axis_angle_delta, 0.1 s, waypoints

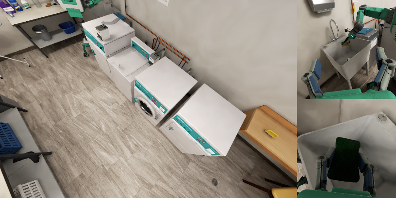R 494 -283 983, 74 4 -67, 6 -100 0, 53. L 442 186 1180, 3 -99 -15, -100 -3 2, 116. Base. Camera -2715 -1269 2276, 43 -12 -90, -6 -99 11

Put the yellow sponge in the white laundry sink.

right position: -0.1 0.0 0.0; rotation: -0.47 -0.43 -0.77 0.5; gripper: 5.2
left position: -0.1 0.0 0.0; rotation: 0.08 -0.27 -0.96 0.7
base: 0.5 -0.1 -0.1
